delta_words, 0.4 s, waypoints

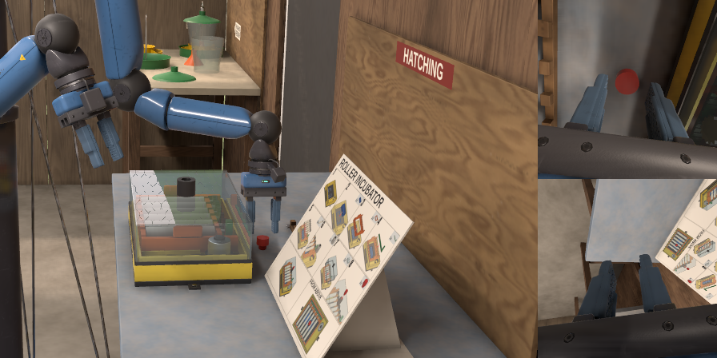R -262 407 1501, 41 90 -18, 75 -21 62, 29. L 17 660 1891, 3 99 -13, -98 0 -19, 44. Base. Camera 710, 1 28 96, 100 -5 0

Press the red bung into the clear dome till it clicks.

R right 0 L right 1 down 23 near 4 tipaway 0 close 40
